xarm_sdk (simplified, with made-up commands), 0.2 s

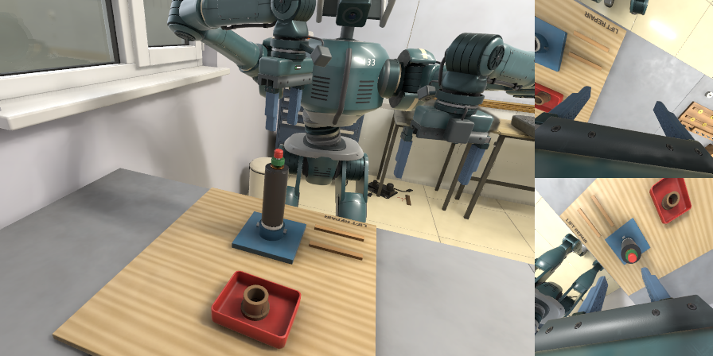R 451 -159 287, 0 0 -100, 82 -58 0, 60. L 510 132 230, 0 0 -100, 0 100 0, 110. Base. Camera 1045 -143 456, -89 -6 -45, -10 99 7
right.set_servo_cartesian([450.6, -158.8, 287.0, 179.9, 0.1, 54.8])
right.set_gripper_position(461)
left.set_servo_cartesian([510.4, 132.3, 229.8, -180.0, 0.0, -180.0])
left.set_gripper_position(850)
base.move(0.0, 0.0, 0.0)

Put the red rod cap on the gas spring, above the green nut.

right.set_servo_cartesian([418.0, -158.8, 308.6, 180.2, 0.2, 54.8])
left.set_servo_cartesian([510.4, 132.2, 230.0, -180.0, 0.0, -180.0])
base.move(-0.2, -0.1, 0.0)
